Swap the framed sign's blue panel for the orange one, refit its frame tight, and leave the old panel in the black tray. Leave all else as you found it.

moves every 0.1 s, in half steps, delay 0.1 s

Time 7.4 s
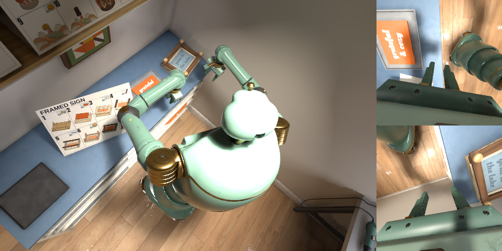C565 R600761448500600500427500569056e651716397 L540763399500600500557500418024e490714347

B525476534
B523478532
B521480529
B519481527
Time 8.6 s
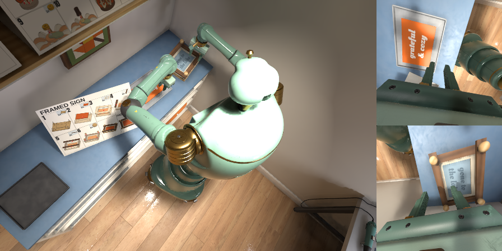C565 R577761479500600500414500551056e638716440 L530764418500600500574500432024e492714356

hold
hold
hold
hold
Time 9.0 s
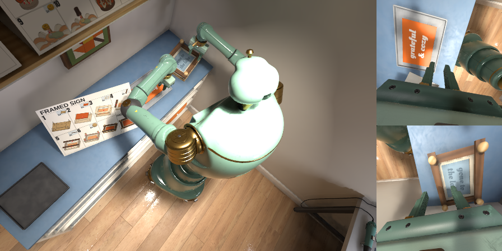C565 R577761479500600500414500551056e638716440 L529763418500600500574500433024e492714356

R500502500 L501502498e496496502
R501514498e508500513 L501514498e484488509
R498532499e515506520 L500532500e476492515
R499544502e514518522 L499542502e474500517
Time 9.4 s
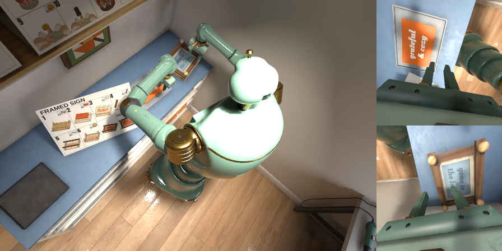C565 R577764479500600500414500551056e639717442 L530766418500600500574500433024e489713358

R500542500e513522521 L500540500e477506516
R501528498e512516518 L501528498e480502515
R501510498e510500514 L501514498e487488513
Re504492508 Le493484507
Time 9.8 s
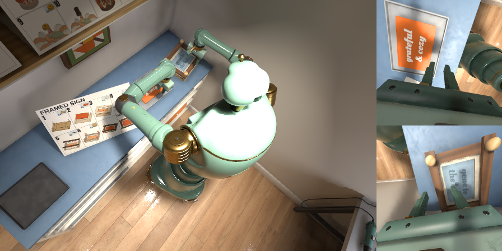C565 R577772479500600500414500551056e641720446 L529774418500600500574500433024e486714360

hold
hold
hold
hold
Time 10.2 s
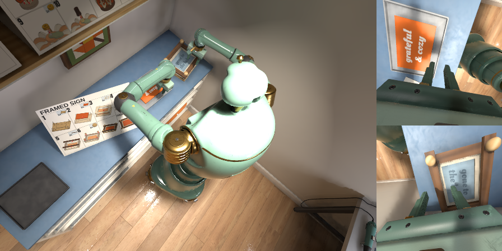C565 R577772479500600500414500551056e642719447 L530774418500600500574500433024e485711361

L501498498
hold
hold
hold
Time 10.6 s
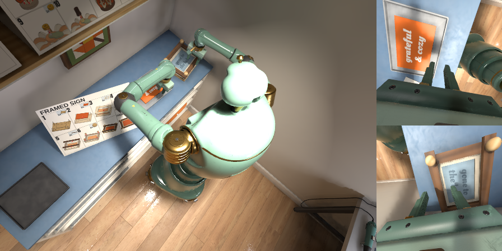C565 R577772479500600500414500551056e642719447 L530774418500600500574500433024e485711361

R506512509
R514526519
R520540528 L500500500
R522550532
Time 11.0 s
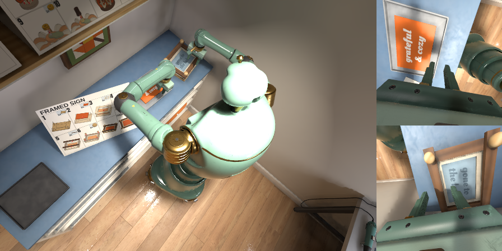C565 R579776482500600500414500551056e642721446 L530774418500600500574500433024e485711361

R516556523502498501500
R509558511
R504552505
R500540500
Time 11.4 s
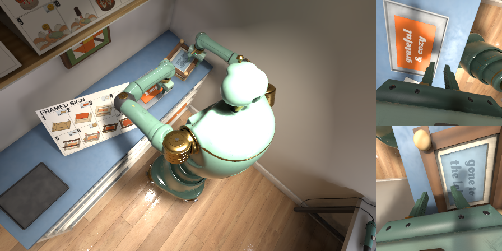C565 R582788486500600500413500550056e640726443 L529774418500600500574500433024e485711361

R501532498
R501526498
R501514498
hold
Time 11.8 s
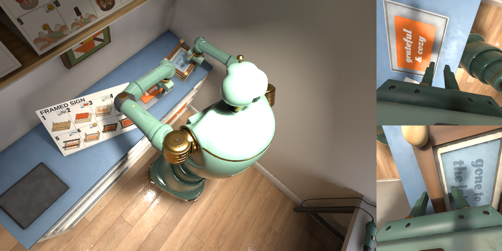C565 R582794486500600500413500550056e638728442 L529774418500600500574500433024e485711361

hold
R500498500500500500460
R500500500500500500460
R500500500500500500460
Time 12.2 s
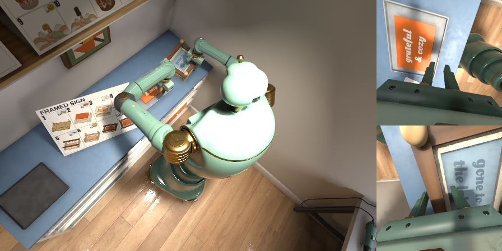C565 R582795486500600500413500550048e638728442 L530774418500600500574500433024e485711361

R501500498500500500490
R501500498500500500490
R501500498500500500490
hold
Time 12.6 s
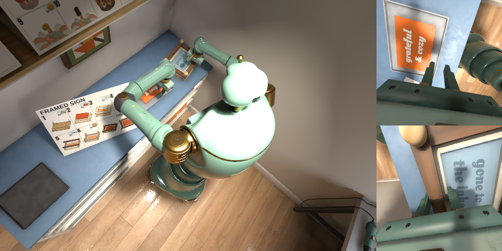C565 R582795487500600500413499550039e638728442 L529774418500600500574500433024e485711361

hold
hold
hold
R501498481500504500500
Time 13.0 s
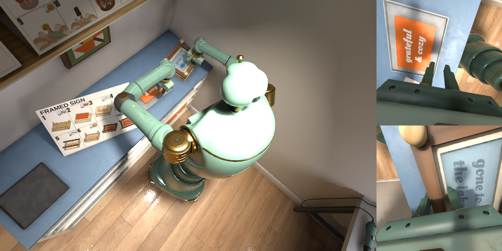C565 R582795487500600500413499550039e638728442 L529774418500600500574500433024e485711361

R501498462500508500500
R500498450498508499500
R501498445498506499500
R501498445498506499500
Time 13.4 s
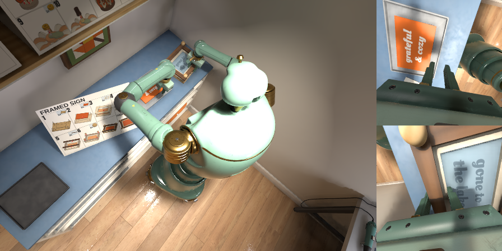C565 R582795479499600501417499556039e645730441 L530774418500600500574500433024e485711361

R501498448498508499500
R500498447497508501500
R501498445497508501500
R501496445497508501500
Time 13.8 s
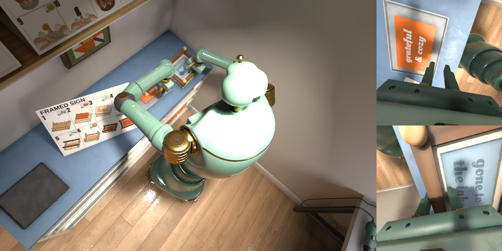C565 R582795469499600502421499561038e649731439 L529774418500600500574500433024e485711361

R501496448497506501500
R499496451497506501500
R500496457497506501500
R499496473
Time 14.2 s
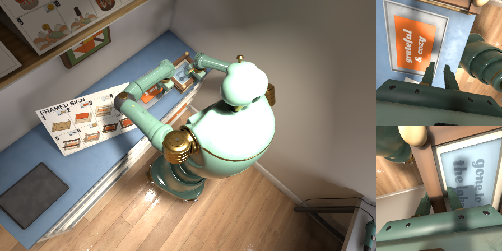C565 R582795457500600502425499566038e652732438 L529774418500600500574500433024e485711361

hold
R499498497497500501500
hold
hold
